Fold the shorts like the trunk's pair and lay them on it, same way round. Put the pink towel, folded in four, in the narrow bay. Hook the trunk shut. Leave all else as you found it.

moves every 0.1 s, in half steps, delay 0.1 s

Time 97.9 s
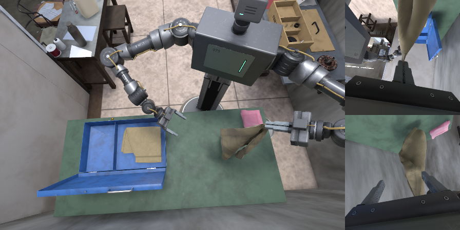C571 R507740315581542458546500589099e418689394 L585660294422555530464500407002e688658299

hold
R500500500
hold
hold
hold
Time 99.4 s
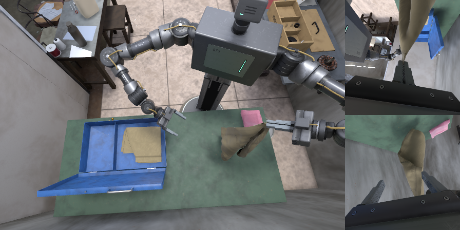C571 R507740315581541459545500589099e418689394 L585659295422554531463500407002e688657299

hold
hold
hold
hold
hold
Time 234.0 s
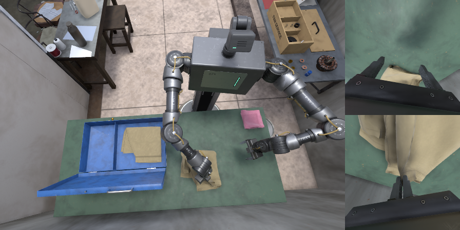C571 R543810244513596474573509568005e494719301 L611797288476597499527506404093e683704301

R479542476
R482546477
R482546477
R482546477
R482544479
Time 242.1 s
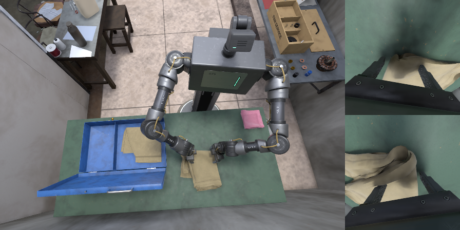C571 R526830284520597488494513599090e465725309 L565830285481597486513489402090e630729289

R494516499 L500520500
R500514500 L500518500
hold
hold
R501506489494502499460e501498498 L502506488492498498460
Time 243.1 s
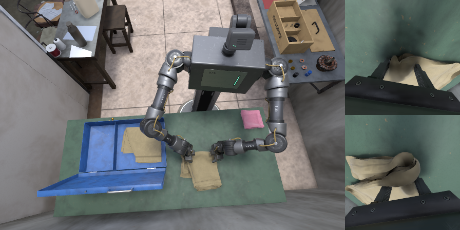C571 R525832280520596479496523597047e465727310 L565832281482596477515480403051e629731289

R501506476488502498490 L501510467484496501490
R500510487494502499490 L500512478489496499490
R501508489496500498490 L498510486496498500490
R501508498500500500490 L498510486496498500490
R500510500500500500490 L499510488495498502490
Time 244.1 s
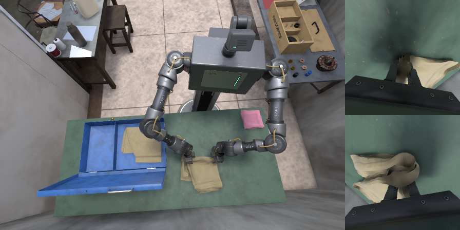C571 R525832275520593471498530595025e464728310 L565832276483594469517472405022e629732289

R500506500502500501490 L499508497500500500490
R499506502502500501491 L499508497502500501490
R497508501503500499492 L500508500502500501492
R497510501503500499494 L499508502503500499492
R499510502502500501494 L499508502503500499492
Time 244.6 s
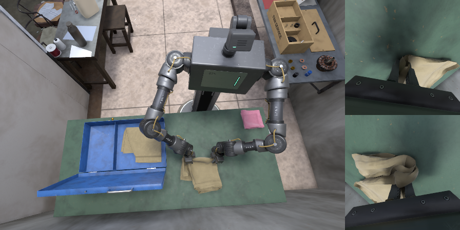C571 R525831275520593470498531595012e464727310 L565832276482593468517471406016e629732289

R498510504504500502495 L499512502503502499493
L501512503503502499493
L500512504504500500494
L500512504504500500494
L500512504505500498494
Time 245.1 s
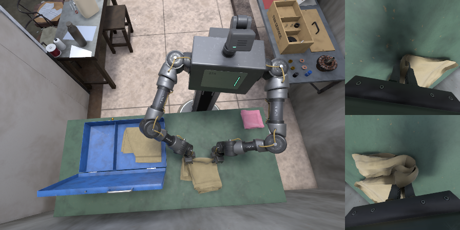C571 R525831275520593470499531595011e464727310 L565832275482593468517471406012e629731289

hold
hold
hold
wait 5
R498490499 L500492500504504500500e498484495
R499468497 L501468498505508498500
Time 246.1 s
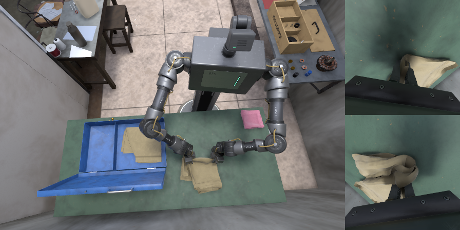C571 R525831275520593470499531595011e464727310 L565831275483593468517471406012e629731289

R499450493504502500500 L501452494505510498500
R500444491504502502500 L502444492504508500500
R502440488504502502500 L502438488
R501440485504500502500e504452488 L504438484503502499500
R501442480e504448488 L503442481503502499500
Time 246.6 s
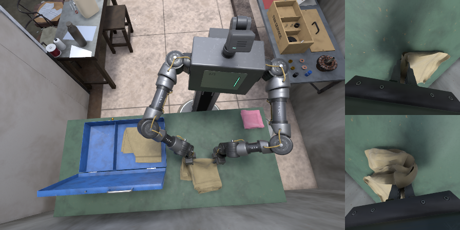C571 R525820273519594473499528596010e463719309 L565820273481594472512474404010e631722287

R502442479503498499500 L502442479504502500500
R504442479503500499500 L502442479
R503444481503500499500 L503444481e503454495
R501464489502500501500 L503464490502500501500
hold
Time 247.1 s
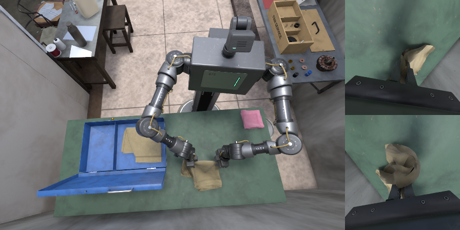C571 R526806268520595475499526597010e464708306 L566806268481595475511476403010e633711285

R500498500 L500498500
hold
hold
hold
hold
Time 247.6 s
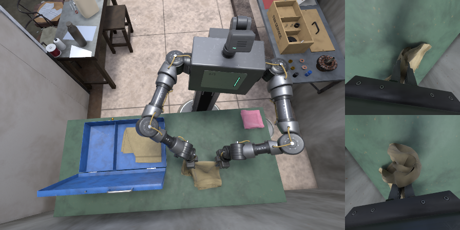C571 R526804267519595476499525597010e464706306 L566804268481595475511477403010e633709285

hold
R500500500
hold
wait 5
R503474499 L503474499
R503448499500502500500 L505448496500502500500
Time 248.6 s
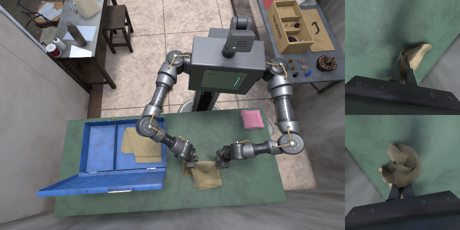C571 R526804267519595475499525597010e464707306 L566804268481595475511477403010e633709285

R503430499 L505430496500504500500
R504432500500504500500 L505432496
R504432497 L505432496500504500500
R504436502500504500500e502450501 L506434497e508448502
R509438514500506500500 L510440507498506499500
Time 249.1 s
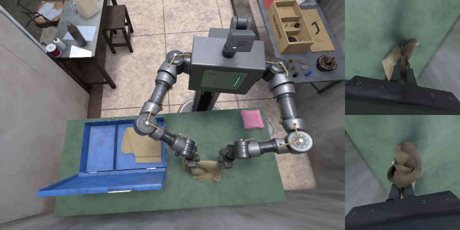C571 R527788267519595475501525597010e463694307 L567788266480595476508477403010e637696284

R513444532497508501500 L512444520497508501500
R515448541497510501500 L516448531497508501500
R517450545497510501500 L517448532497508501500
R517450541497510501500 L517450529498510499500
R514454539497510501500 L513454527498510499500
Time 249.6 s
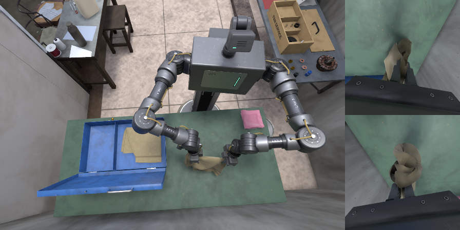C571 R530775274517594472508527596010e464686307 L570775271479594475503475403010e641688285

R509470525 L510470516
hold
hold
hold
R498500499
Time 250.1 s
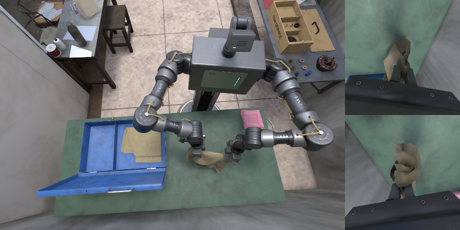C571 R532769279516594470512528595010e466681307 L572769274478594475499474403010e644684286

L501498503
hold
R501498503
hold
hold
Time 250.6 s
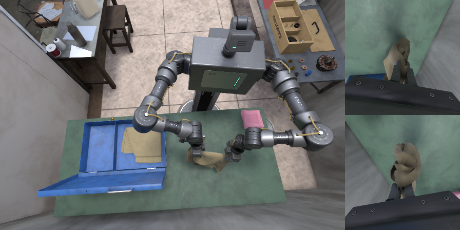C571 R532769279516594470512528595010e466681307 L572769275478594475499474403010e644684286

hold
hold
hold
R499496502
R500488500e502484501 L500490500e500486500
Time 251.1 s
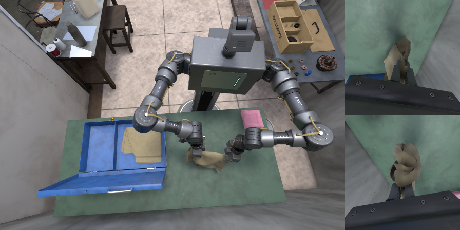C571 R533769279516594470512528595010e466681307 L572769275478594475499474403010e644684286

R500474500e502470501 L500476500e500470500
R499460502e502456501 L499458502e502456501
R499446502e499450502 L501446503e504450502
R499442502e499448502 L501442503e504448502
R499448502e499452502 L500448500e502452501
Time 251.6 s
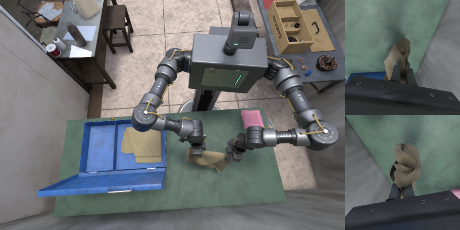C571 R532762279516594470512528595010e466673308 L572762275478594475499474403010e644676287

R499456502e500456500 L500456500e502456501
R500460500e500458500 L500460500e502458501
R500460500e500460500 L500460500e502460501
R499462502e500462500 L501462503e502462501
R499462502e500462500 L501460503e503462499
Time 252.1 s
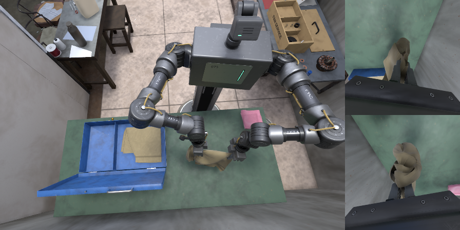C571 R532750279516594470512528595010e466662308 L572751274478594475499474403010e644665287

R499462502e500462500 L501460503e503462499
R500466500e501466498 L500466500e501464498
R500478500e502476496 L500480500e501476498
L500492500
hold
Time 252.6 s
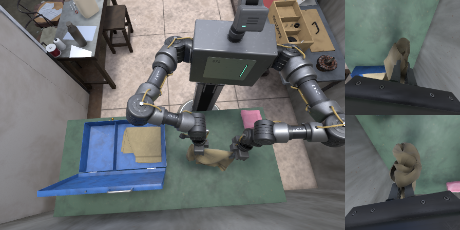C571 R532742279516594470512528595010e466654307 L572742275478594475499474403010e644656287

hold
hold
hold
hold
hold
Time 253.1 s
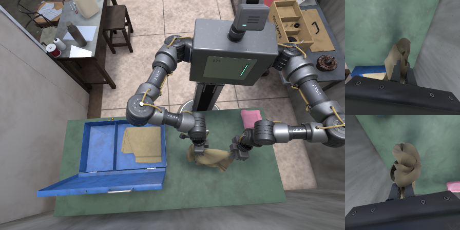C571 R532742279516594470512528595010e466654307 L572742275478594475499474403010e644656287

hold
hold
hold
hold
hold
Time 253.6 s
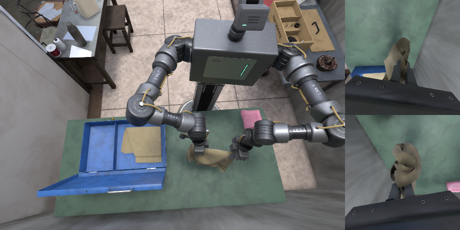C571 R532742279516594470512528595010e466654307 L572742275478594475499474403010e644656287

hold
hold
hold
hold
hold
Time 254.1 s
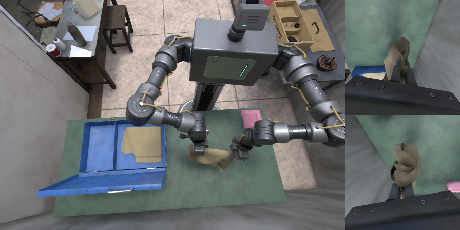C571 R532742279516594470512528595010e466654307 L572742275478594475499474403010e644656287

hold
hold
hold
B499500497
B498500491
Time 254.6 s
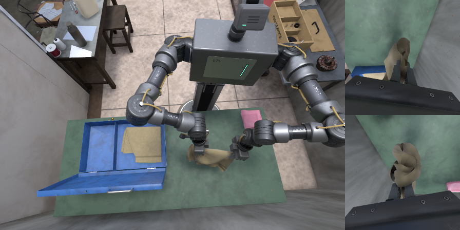C571 R532742279516594470512528595010e466654307 L572742275478594475499474403010e644656287

B497500483
B495500475
L496498503 B493500468
R495498504 L496498503 B492500461
B491500455
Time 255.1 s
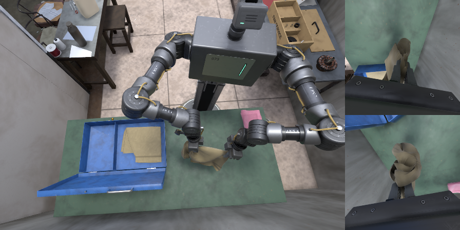C571 R524742284513594469518528594010e460654317 L563742276476594477492474404010e635656284

B489501449
L499498502 B488501443
L499498502499502502500 B487501438
B486501433
R498498504500502500500 B485501429
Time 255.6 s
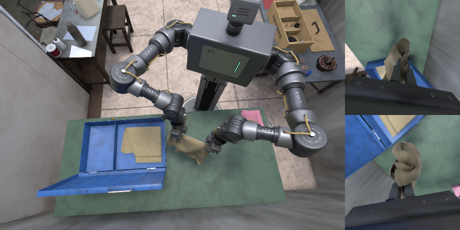C571 R502742301507594467537528589010e445654346 L538742286472594482473474407010e611656278

L500498504 B484501426
R499498502 B483501422
B483501420
B483501418
B482501417
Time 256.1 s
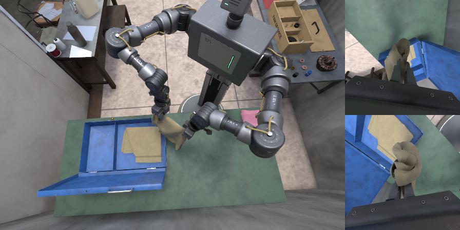C571 R477742332497594467561528574010e436653392 L508742307468594491448474419010e576657279

B482502416
B483502417
B483502418
B483502421
B483501423
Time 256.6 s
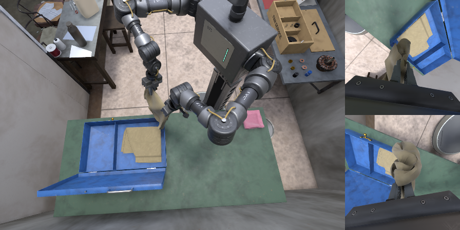C571 R462742373487594469581528551010e441653442 L483742340466594501425474439010e539656291

B485501428
B485501430
B486501434
L501498498 B487501438
B489501443
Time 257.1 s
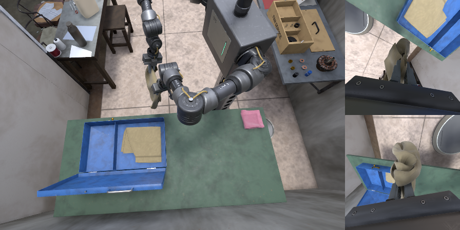C571 R460742414479594474593528525010e463653489 L471742376468594511410474464009e507656316

L501498498 B490501451
B491501457
R500500496 L502500496500500500500 B492501464
B493501470
L502498496 B495501478
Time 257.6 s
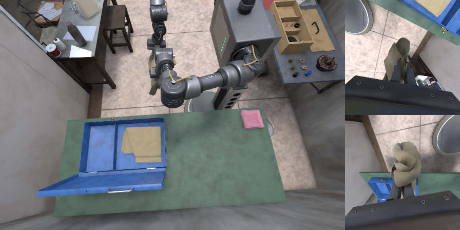C571 R464742436475594478596528510010e476654507 L468742396470594516406474479009e497656328

R501498498 B497501485
L500498496 B499501492
B502501497
L499500497 B507501500
B513501500
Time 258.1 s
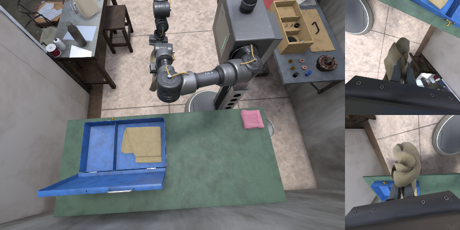C571 R466742442474594479596528506010e481654512 L469742402471594517405474483009e493656333

B519501498
B525500496
B532500495
B537500496
B543500496
